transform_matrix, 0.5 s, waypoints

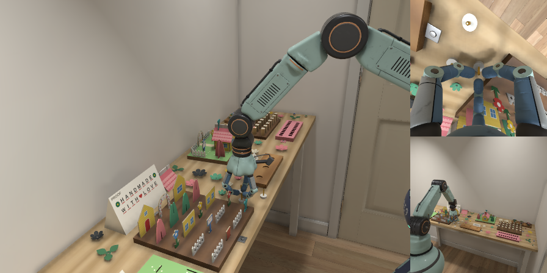R 557 -17 31, 1 0 -100, 17 99 0, 14, tips 0 -16 133, 13 7 133, -13 7 133. Base. Camera 418 851 616, 26 -88 -39, -96 -26 -5
matrix: -0.986 0.169 0.005 0.557 0.169 0.986 -0.001 -0.017 -0.005 0.000 -1.000 0.031; gripper: 0.014; thumb: 0.000 -0.016 0.133; index: 0.013 0.007 0.133; middle: -0.013 0.007 0.133
base: 0.000 0.000 0.000

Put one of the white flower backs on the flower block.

matrix: -0.986 0.169 0.007 0.556 0.169 0.986 -0.002 -0.017 -0.007 0.000 -1.000 0.020; gripper: 0.000; thumb: 0.000 -0.007 0.133; index: 0.006 0.003 0.133; middle: -0.006 0.003 0.133
